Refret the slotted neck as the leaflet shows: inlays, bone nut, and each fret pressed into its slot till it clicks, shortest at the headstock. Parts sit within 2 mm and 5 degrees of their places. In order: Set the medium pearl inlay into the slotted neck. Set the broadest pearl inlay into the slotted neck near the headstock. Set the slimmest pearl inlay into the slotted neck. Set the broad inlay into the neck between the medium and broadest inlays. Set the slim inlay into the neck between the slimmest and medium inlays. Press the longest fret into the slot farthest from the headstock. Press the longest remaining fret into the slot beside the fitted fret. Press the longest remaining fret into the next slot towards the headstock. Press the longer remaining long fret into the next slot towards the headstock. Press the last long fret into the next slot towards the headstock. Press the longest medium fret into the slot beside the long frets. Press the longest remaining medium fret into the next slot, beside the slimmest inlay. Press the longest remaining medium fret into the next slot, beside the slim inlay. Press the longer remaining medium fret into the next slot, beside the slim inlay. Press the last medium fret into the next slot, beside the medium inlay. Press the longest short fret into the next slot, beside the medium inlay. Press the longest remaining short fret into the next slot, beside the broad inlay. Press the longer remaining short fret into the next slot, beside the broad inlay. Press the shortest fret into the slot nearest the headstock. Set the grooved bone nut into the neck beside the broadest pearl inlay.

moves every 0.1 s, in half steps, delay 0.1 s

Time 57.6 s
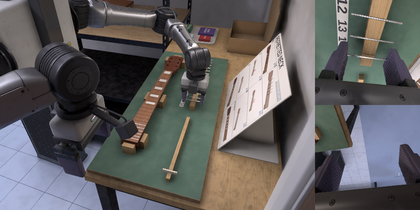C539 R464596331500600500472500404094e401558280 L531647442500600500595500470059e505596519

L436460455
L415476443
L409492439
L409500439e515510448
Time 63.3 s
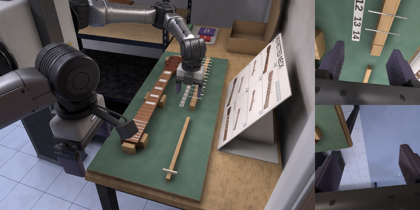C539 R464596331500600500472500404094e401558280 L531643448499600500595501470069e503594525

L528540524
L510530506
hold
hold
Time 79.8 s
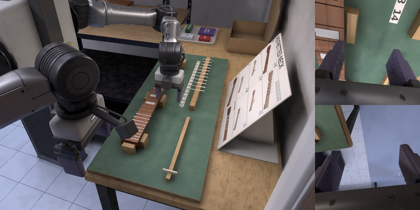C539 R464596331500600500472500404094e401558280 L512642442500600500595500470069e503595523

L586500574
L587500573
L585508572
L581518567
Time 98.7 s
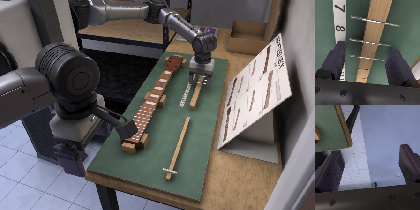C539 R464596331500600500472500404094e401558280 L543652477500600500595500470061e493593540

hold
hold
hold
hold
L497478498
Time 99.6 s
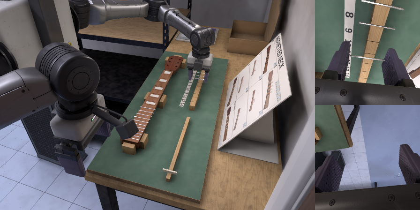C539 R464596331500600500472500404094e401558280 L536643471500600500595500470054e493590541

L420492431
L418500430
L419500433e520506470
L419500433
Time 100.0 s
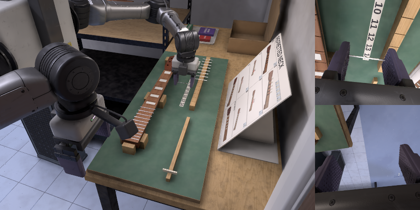C539 R464596331500600500472500404094e401558280 L519642457500600500595500470054e497592535

L419500433
L417502432
L420502431
L422502432
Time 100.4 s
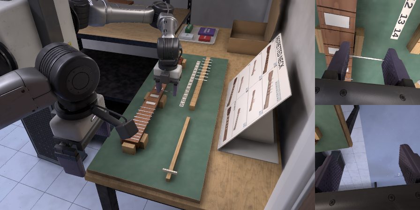C539 R464596331500600500472500404094e401558280 L502642443500600500595500470054e502596524

L424506436
L442516454
L465522472
L486516489
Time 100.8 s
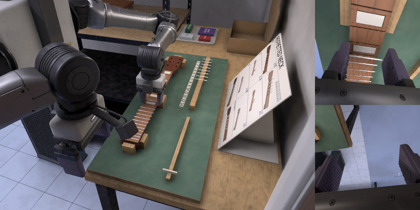C539 R464596331500600500472500404094e401558280 L490644433500600500595500470054e506601513

hold
hold
hold
L500504500
L500508500
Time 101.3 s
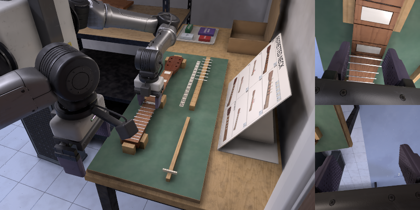C539 R464596331500600500472500404094e401558280 L489645432500600500595500470054e506602512

L500510500
L500510500
L500508500
L500512500
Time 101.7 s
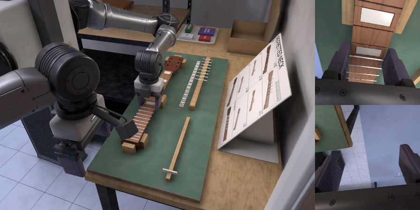C539 R464596331500600500472500404094e401558280 L489647432500600500595500470054e506602512

L500516500
L502516501
hold
L502512501
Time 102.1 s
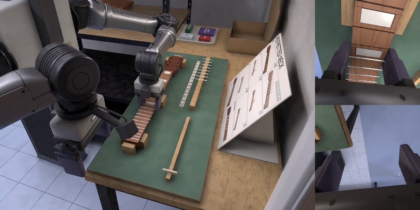C539 R464596331500600500472500404094e401558280 L489647432500600500595500470054e505603513

hold
hold
L502504501
L502498501
L502496501
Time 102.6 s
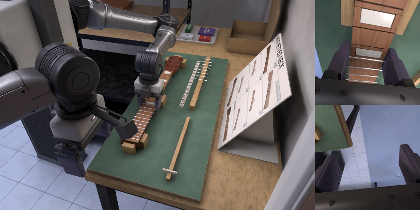C539 R464596331500600500472500404094e401558280 L489647432500600500595500470054e505603512

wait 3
L500500500
L500502500500500500510
hold
hold
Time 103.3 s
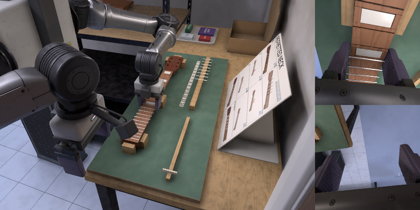C539 R464596331500600500472500404094e401558280 L489647432500600500595500470054e505603512

hold
hold
hold
L500492500
L505480503
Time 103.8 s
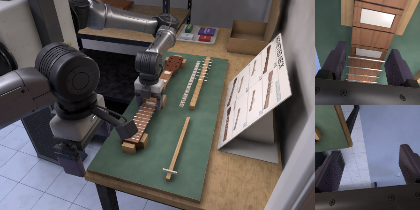C539 R464596331500600500472500404094e401558280 L489647432500600500595500470064e505602512

L521472519
L542472539e493464547
L561482557
L574492567
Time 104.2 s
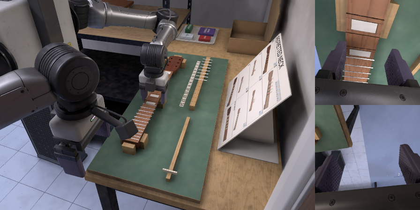C539 R464596331500600500472500404094e401558280 L497642439500600500595500470064e504596521

L576498571
L578500572
L578500572
L579498570
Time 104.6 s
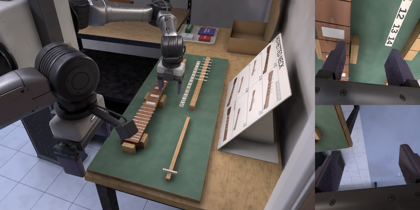C539 R464596331500600500472500404094e401558280 L513642454499600500595501470064e497593534

L579498570
L579500570
L578502572
L576502571
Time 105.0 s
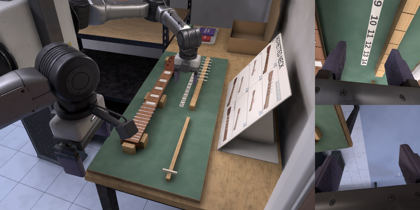C539 R464596331500600500472500404094e401558280 L530642469499600500595501470064e493590542

L574510567e488492516
L570520563501500498500e496492507
L549532543
L523538523
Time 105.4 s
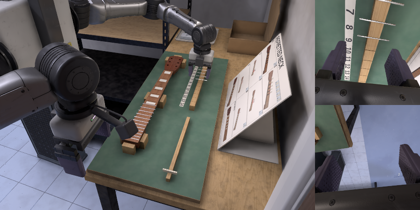C539 R464596331500600500472500404094e401558280 L544645482500600500595500470064e491589544

L506528506
L500512500
hold
hold
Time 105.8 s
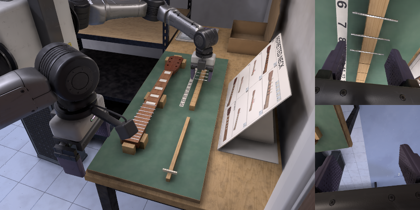C539 R464596331500600500472500404094e401558280 L545649483500600500595500470064e491591543

L500508500
L500516500
L500516500
L500510500
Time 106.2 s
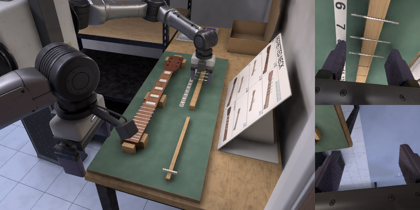C539 R464596331500600500472500404094e401558280 L545651483500600500595500470064e491592543

hold
hold
L500500500500500500479
hold
hold
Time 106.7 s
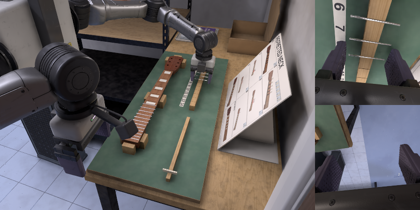C539 R464596331500600500472500404094e401558280 L545652483500600500595500470062e491592543

hold
hold
hold
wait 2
L498478496
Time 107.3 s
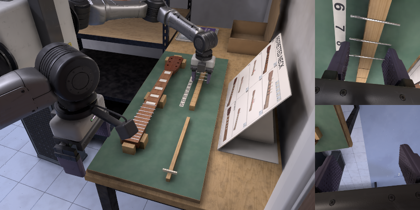C539 R464596331500600500472500404094e401558280 L545652483500600500595500470054e491592543

L489456491
L466448471
L443458452
L426476437
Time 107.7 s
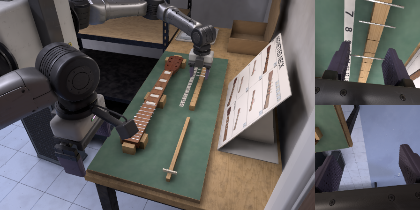C539 R464596331500600500472500404094e401558280 L538643477501600500595500470054e491589544

L419492433
L416500429
L418502430
L418502430e523510465
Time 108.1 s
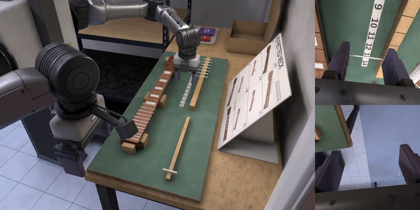C539 R464596331500600500472500404094e401558280 L521641463500600501595500470054e494591540

L418500430e526508460
L418500430e530512450
L418500430
L420502431
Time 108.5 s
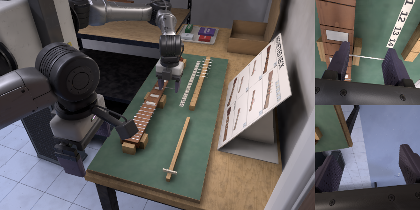C539 R464596331500600500472500404094e401558280 L504642448500600501595500470054e500594530

L424506436
L443516452
L465522470
L486516489
